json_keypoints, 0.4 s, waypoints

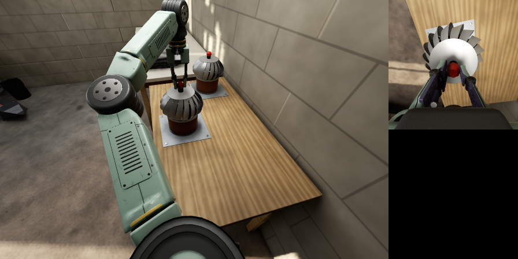R 849 -10 1024, 0 0 -100, -4 -100 0, 27. Base. Head -6 45. Camera 237 -8 1349, 70 -7 -71, -10 -99 0
{"arm": {"points": [849.1, -10.1, 1144.2, 850.2, 13.6, 1024.2, 848.3, -33.4, 1024.2]}, "base": [0.0, 0.0, 0.000], "head": [-0.104, 0.791]}

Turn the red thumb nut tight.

{"arm": {"points": [848.4, -10.6, 1145.0, 847.6, 18.6, 1025.0, 849.4, -39.6, 1025.0]}, "base": [-0.2, -0.2, 0.000]}
